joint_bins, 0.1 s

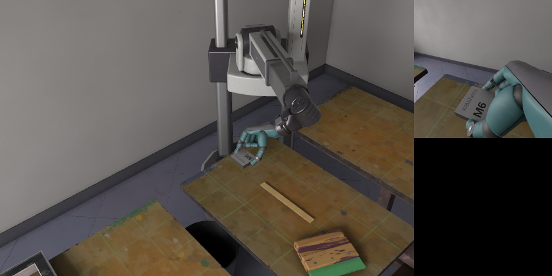R joints -13 97 174 128 104 -33, 718 -25 1005, 49 -41 -77, -65 -76 -1, 30, tips 15 12 122, 15 82 123, 7 32 71, -8 28 64, -17 31 56. Torso joints 573. Camera 1698 13 1864, -77 -12 -62, -11 99 -5

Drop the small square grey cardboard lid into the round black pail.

129 128 126 128 127 127 40 128 128 128 128 128 128 128 128 128 128 128 128 128 128 128 128
